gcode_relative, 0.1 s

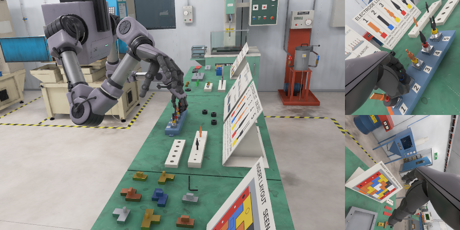R 483 -506 443, 3 -57 -82, 96 -23 19, 96, tips 15 -12 123, 26 105 124, 5 106 125, -16 106 122, -40 102 103. L 368 333 63, -1 0 -100, -90 44 1, 31, tips 15 -25 124, 23 -72 125, 5 -70 125, -12 -41 57, -27 -39 52. Base. Camera 670 -1210 666, -20 90 -38, 98 19 -6

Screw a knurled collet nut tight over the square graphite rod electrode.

T2 G91 G1 X-0.5 Y0.0 Z0.1 A-0.1 B0.1 C8.7 S30.7
T2 M100 (thumb) -0.6 -2.0 0.5
T2 M100 (index) 0.1 1.9 0.5
T2 M100 (ring) 0.1 0.5 4.5
T2 M100 (little) 0.1 0.5 4.0
